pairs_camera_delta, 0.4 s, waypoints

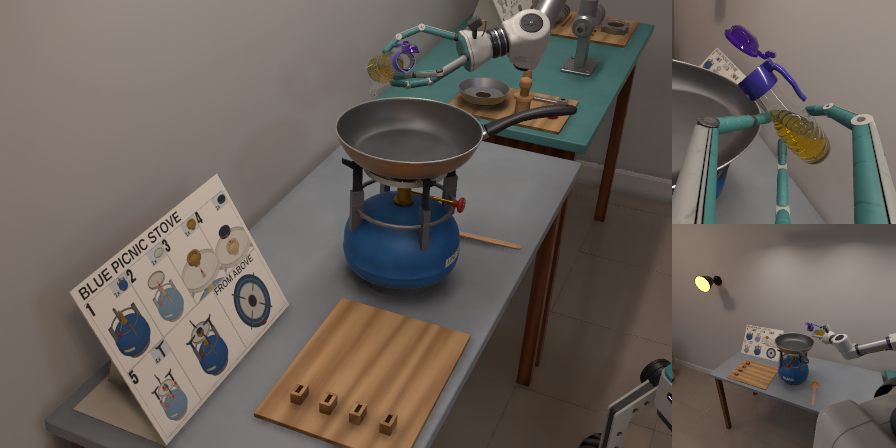R 118 -310 1815, -96 28 -5, -18 -49 85, 52, tips 0 -25 196, 38 20 199, -27 12 198. Base. Camera 1089, 1 -85 -53

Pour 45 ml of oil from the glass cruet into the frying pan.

position x=+10 y=+8 z=-19 rotation rx=+1.9 ry=-1.0 rz=+0.0 grip=-17 thumb thumb_x=+0 thumb_y=+24 thumb_z=-7 index index_x=-49 index_y=-27 index_z=-16 middle middle_x=+37 middle_y=-18 middle_z=-14 | base forward=+0 left=+0 turn_left=+0.0
